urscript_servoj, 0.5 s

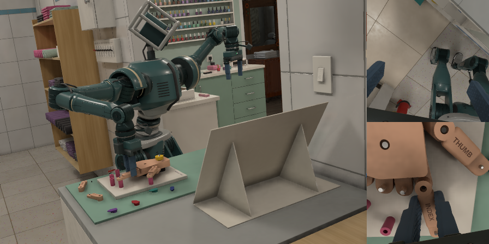R joints 57 100 -68 106 -88 79 111, 319 -521 62, 0 0 -100, 97 -24 0, 18. L joints -9 120 36 124 -51 92 -133, 307 280 278, 0 0 -100, 0 -100 0, 110. Torso joints 387. Base. Camera 1290 -1471 529, -59 78 -22, 81 58 -11
servoj([1.0008, 1.7454, -1.1818, 1.8558, -1.5274, 1.3760, 1.9419]) # right
rq_move(212) # right
servoj([-0.1599, 2.1017, 0.6347, 2.1697, -0.8940, 1.6001, -2.3173]) # left
rq_move(0) # left
set_torso([0.387])
set_base([0.000, 0.000, 0.0000])

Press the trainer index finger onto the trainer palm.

servoj([1.0026, 1.7438, -1.1772, 1.8494, -1.5170, 1.3847, 1.9354]) # right
rq_move(177) # right
servoj([-0.1611, 2.1032, 0.6349, 2.1699, -0.8943, 1.5985, -2.3169]) # left
set_base([0.000, 0.000, -0.0002])
